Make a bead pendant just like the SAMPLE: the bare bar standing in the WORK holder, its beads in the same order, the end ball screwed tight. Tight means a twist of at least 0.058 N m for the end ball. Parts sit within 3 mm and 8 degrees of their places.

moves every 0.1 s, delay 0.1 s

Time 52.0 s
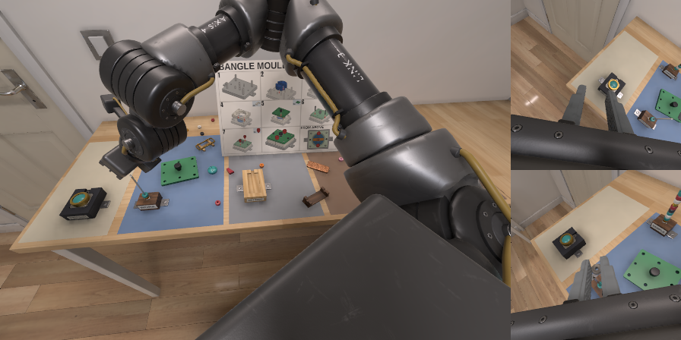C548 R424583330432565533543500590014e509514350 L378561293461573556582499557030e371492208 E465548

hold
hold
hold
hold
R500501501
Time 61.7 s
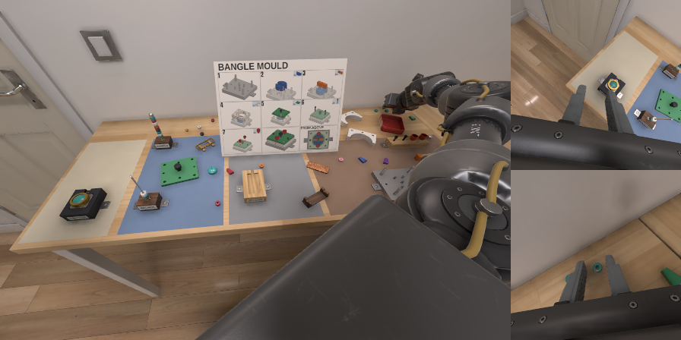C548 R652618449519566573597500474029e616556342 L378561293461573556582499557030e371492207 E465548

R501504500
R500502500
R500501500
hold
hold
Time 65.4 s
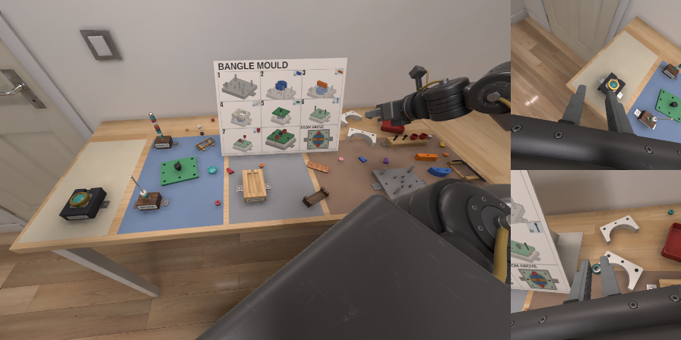C548 R592589391476563574595499531014e643564292 L378560293461573556582499557030e371492207 E465548

R428498491499490501500e490487540
R427498493500490501500
R428498493500490500500
R428497492500490500500
R429497491499490500500
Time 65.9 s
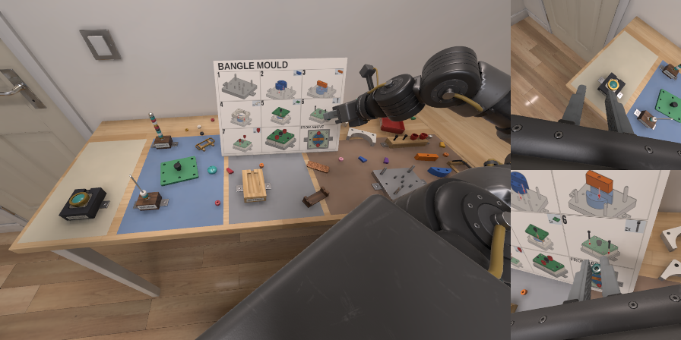C548 R556587387464563569588499547014e637556313 L378560293461573556582500557030e371492207 E465548

R430495489499490501500
R430494488500490501500
R431493487500491500500e447478554
R431492486500491500500e440474551
R431490485500491500500e436473545
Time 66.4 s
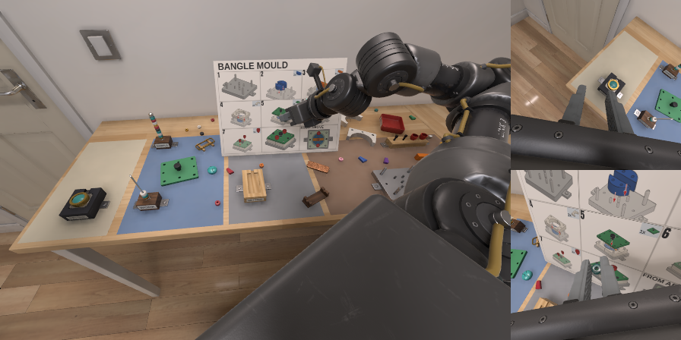C548 R520585381453563561579500561014e616547342 L378561293461573556582500557030e371492207 E465548

R431491482500490500500e435469536
R433490480500490500500e435464527
R435489478500491500500e433467521
R436491474500491500500e433469515
R436493471500491500500e433469509
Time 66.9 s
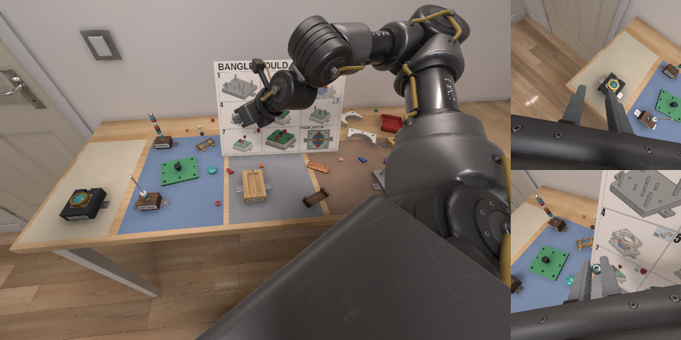C548 R485580372443564553568500573014e583531360 L378561293461573556582500557030e371492207 E465548

R437494468500491500500e431472503
R440496465499491500500
R441498461499491499500
R444500458500492499500
R447502455500492500500e434488486
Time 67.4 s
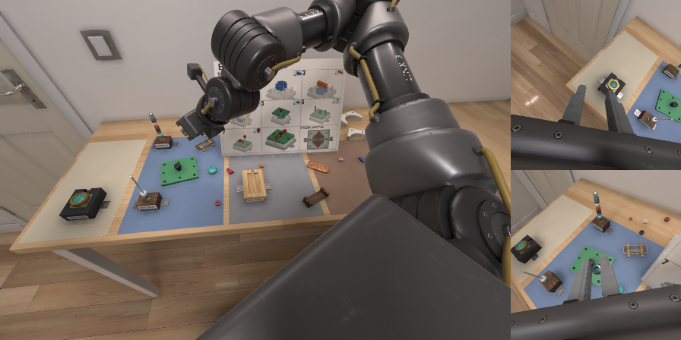C548 R454578354437565543556500583014e547519362 L378561293461573556582500557030e371492207 E465548

R448504453500492500500
R451507454500492500500
R455511457499493500500
R465514466499494500500
R478516479
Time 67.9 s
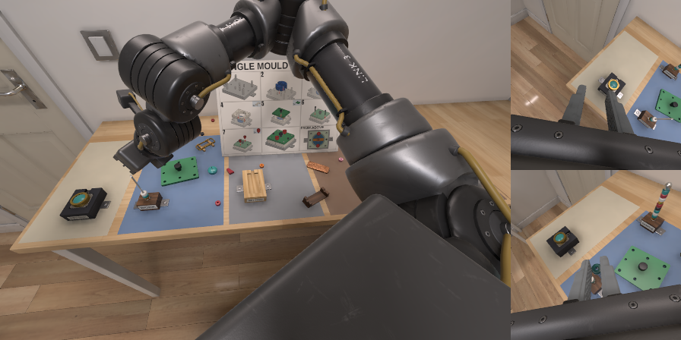C548 R429582332432566534545500589014e515516353 L378561293461573556582499557030e371492207 E465548

R490513490500498500500
hold
hold
hold
R500500500
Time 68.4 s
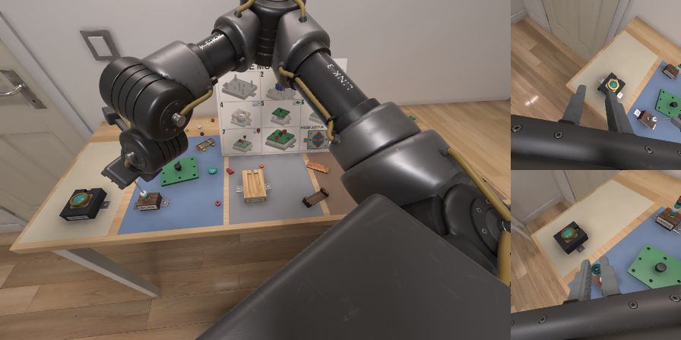C548 R424587328432566532542500591014e507520351 L378561293461573556582499557030e371492207 E465548

hold
R500502501
R500504501
R500505501
R500505500
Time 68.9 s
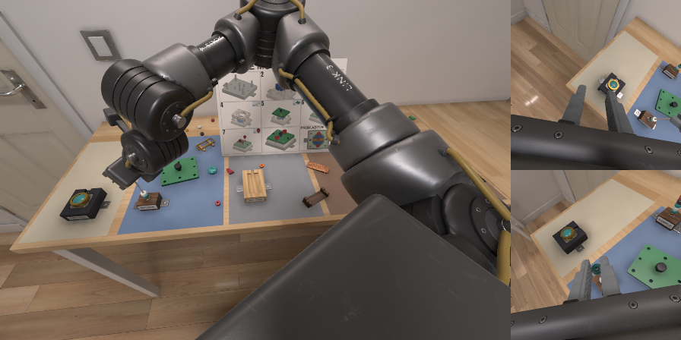C548 R424588328432566532542500591014e507521351 L378561293461573556582499557030e371492207 E465548

R500505499
R500505499e498499498
Re499497498
hold
hold
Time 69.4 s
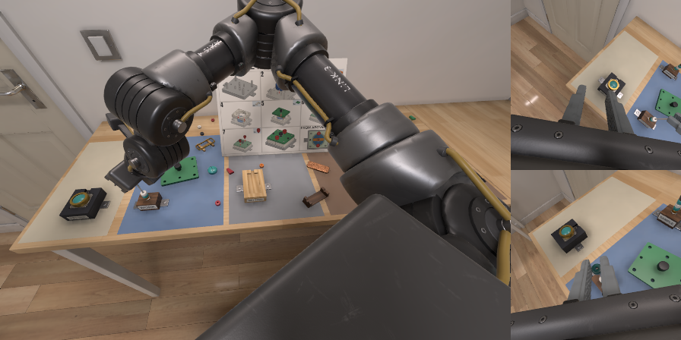C548 R424590328432566532542500591014e506521351 L378561293461573556582499557030e371492207 E465548

hold
R500514500
R500528500
R500536500
R501533501
R501523500
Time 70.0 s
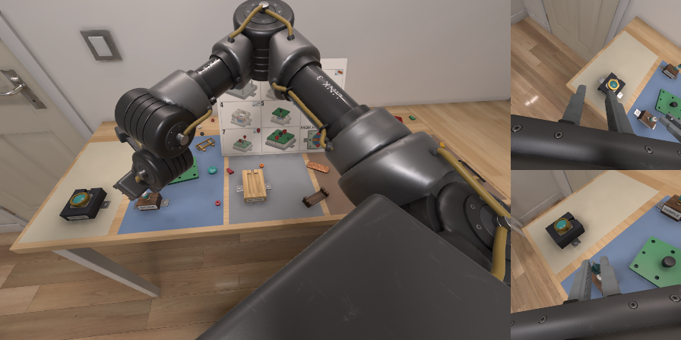C548 R424597328432566532543500591014e504529353 L378561293461573556582499557030e371492207 E465548

R501511499500500500515
hold
hold
hold
hold
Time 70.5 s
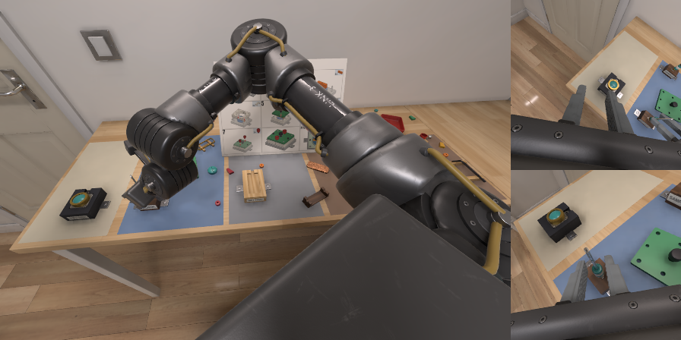C548 R424605328432566532543500591027e504535354 L378561293461573556582499557030e371492207 E465548

hold
R513495494500501500500
R525491492500504499500e493468487
R529494509499511497500e496462486
R524502533498518494500e503475494
R517509552498521494500e509493503
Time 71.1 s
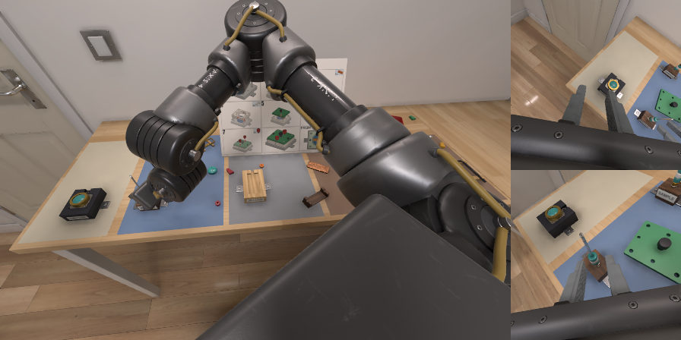C548 R432603328435567536548500588029e502525350 L378561293461573556582499557030e371492207 E465548

R512511562498522495500e510494504
R510510565499524496500e506493501
R510506564500525497500e502497500
R511504563502525499500e501504502
R512502563503525500500e500508503
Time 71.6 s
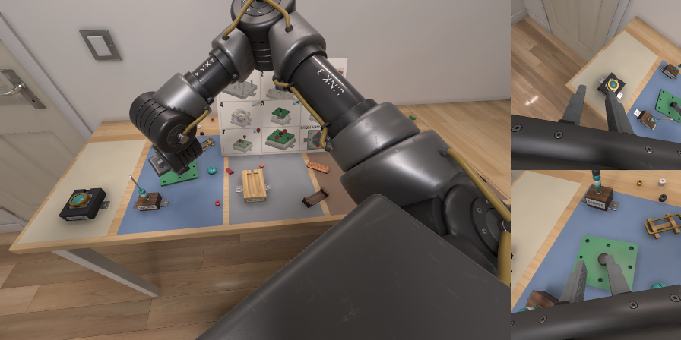C548 R439607357459573555579497562029e506522351 L378561293461573556582500557030e371492207 E465548

R514502564503525502500e498511503
R516502563504525503500e497513503
R516504562505524504500e495515502
R514507556505521503500
R509512544504515502500
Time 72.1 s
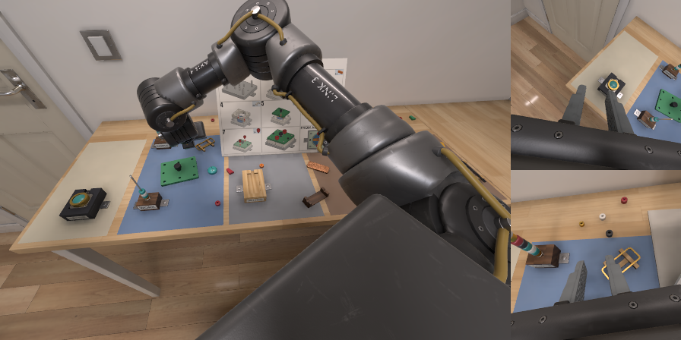C548 R446609390485568571597498522029e505528353 L378561293461573556582499557030e371492207 E465548

R504515531503508501500e498523504
R501511516
R501504506
R500499500500500501500
hold
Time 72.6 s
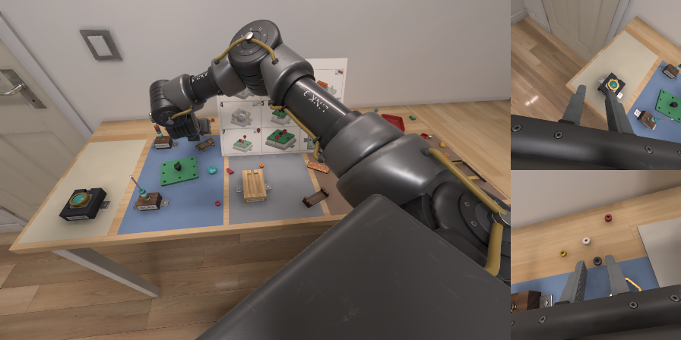C548 R449614404494566575600500508029e504536354 L378561293461573556582500557030e371492207 E465548

hold
R500501500
hold
R500501500
R500501500
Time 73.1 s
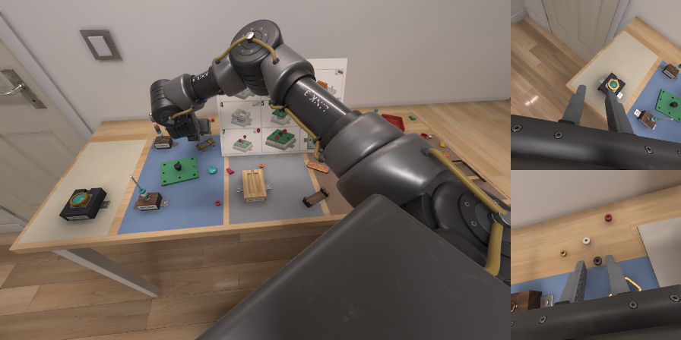C548 R449614404494566575600500508029e504536354 L378561293461573556582499557030e371492207 E465548

hold
hold
hold
R500504506
R499509512
R500512514
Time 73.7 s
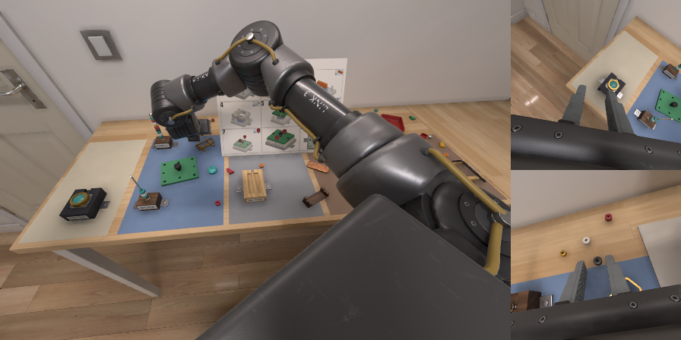C548 R449615405494566575600500508029e504537354 L378561293461573556582499557030e371492207 E465548

R499512511
R500510507
R500507504
R500503502
R500502500
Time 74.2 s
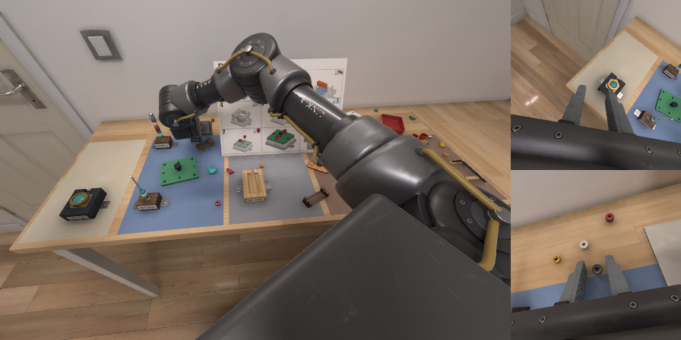C548 R448620410494566575600500508029e504541355 L378561293461573556582499557030e371492207 E465548

hold
R500501499500500500471
hold
R500500500
hold
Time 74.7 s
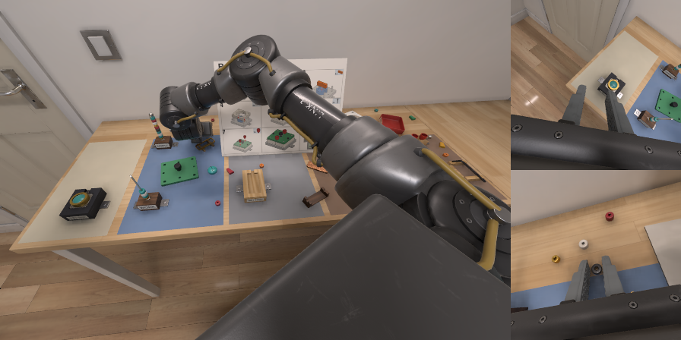C548 R448621410494566575600500508015e504542355 L378561293461573556582499557030e371492207 E465548

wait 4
R501499500
hold
R500499500
hold
hold
hold
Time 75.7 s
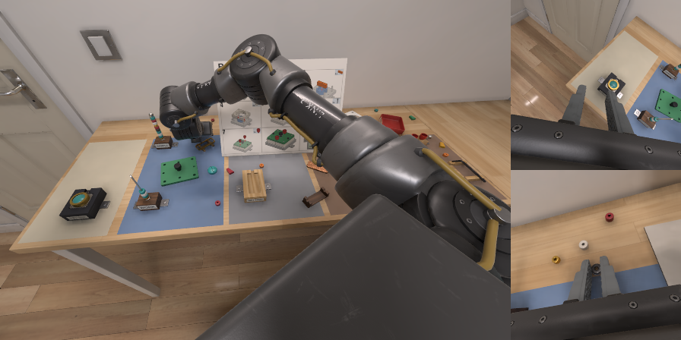C548 R448620410494566575600500508014e504542355 L378561293461573556582499557030e371492207 E465548

R499482498500497499500
R497467492500493499500
R489463473499489499500
R480472451498485499500
R474478439498483499500e495473490
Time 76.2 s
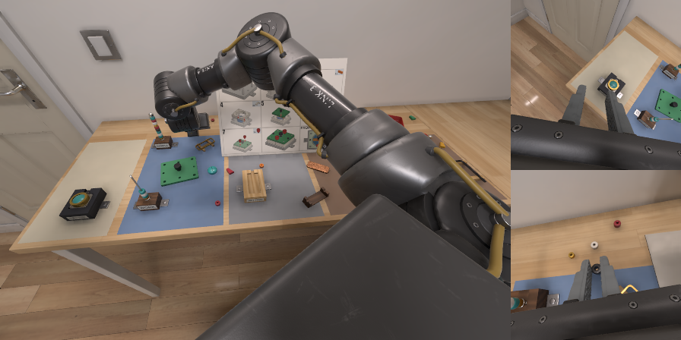C548 R445609403486566574598499519014e507533355 L378561293461573556582500557030e371492207 E465548

R473481435499481499500
R475483435499479499500
R477483434499477500500
R479481433499475500500
R480479432499474500500e501479491
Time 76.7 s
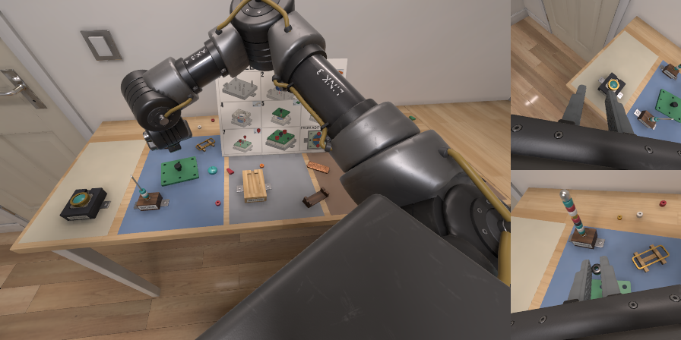C548 R433600370461567563585499553014e506522351 L378561293461573556582499557030e371492207 E465548

R483476434499474501500e504478492
R486472435500475501500
R490471438500476502500
R492475444500477502500
R495490460500483501500
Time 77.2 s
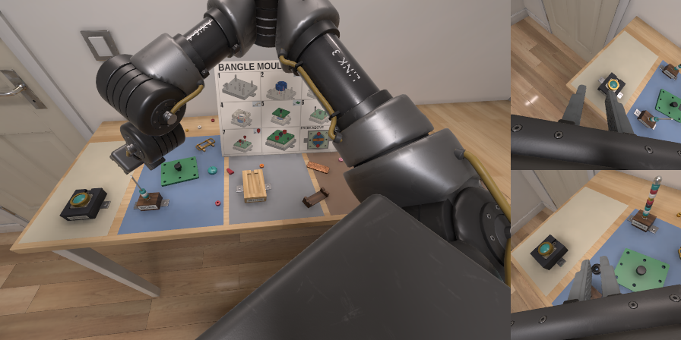C548 R425586337437566541554499584014e507511347 L378561293461573556582499557030e371492207 E465548

R497504475500490501500
R498509488
R499505497500498500500
R500501500
hold
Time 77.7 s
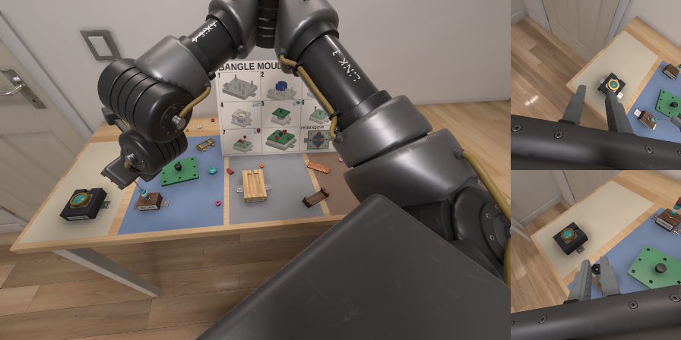C548 R424587328432565533543500590014e507511347 L378561293461573556582499557030e372492207 E465548

hold
R500501500
R500502500
R500504500
R500505500
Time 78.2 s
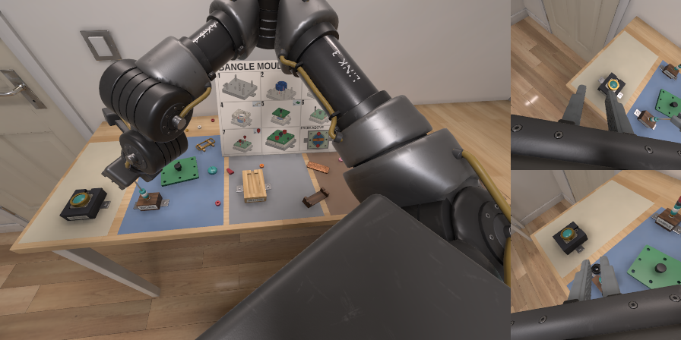C548 R424587328432566532542500591014e507512347 L378561293461573556582499557030e371492207 E465548

R500505500
R500505500
R500504500
hold
hold
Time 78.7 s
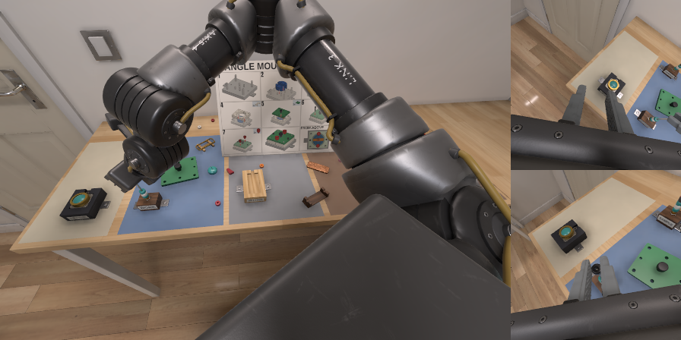C548 R424590328432566532542499591014e506514347 L378561293461573556582499557030e371492207 E465548

R501500500
hold
R500502500
R500511500
R500522500
R500528500e492520504
R500528500e492519503
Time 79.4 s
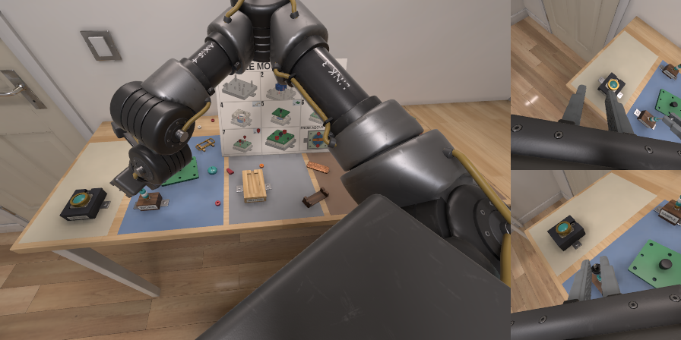C548 R424596328432566532543500590014e505517348 L378561293461573556582499557030e371492207 E465548

R501519500
R501509499500500500515
R501503499
hold
hold
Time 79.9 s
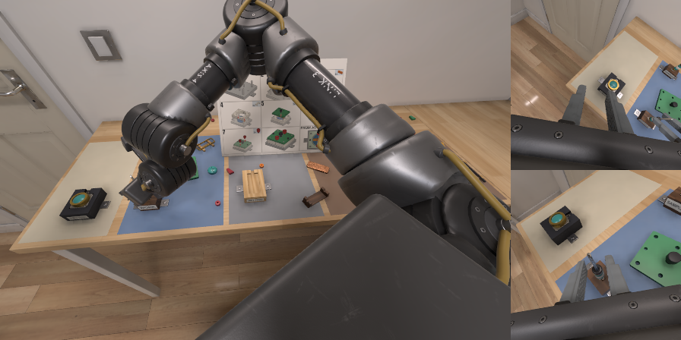C548 R424602328432566532543500591029e502523349 L378561293461573556582499557030e371492207 E465548

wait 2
R514494494500502501500
R527489491500506502500
R527490505501514505500
R519494526503522507500e471472462
R511499545503527508500e470478461
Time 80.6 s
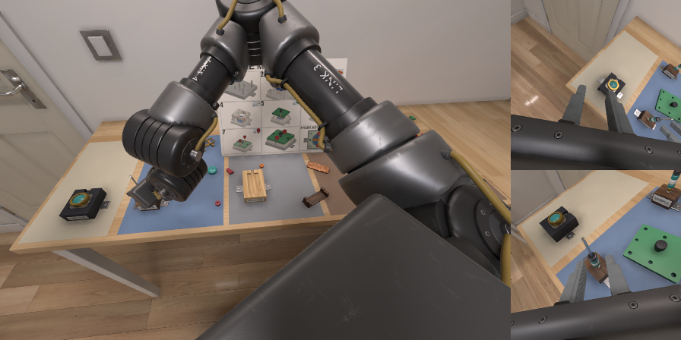C548 R432600327433563539550501586029e499517345 L378561293461573556582500557030e371492207 E465548

R506502556504528508500e474486467
R506504561503528507500e480497477
R507503562503528506500
R509503563503529505500
R510505564503529504500
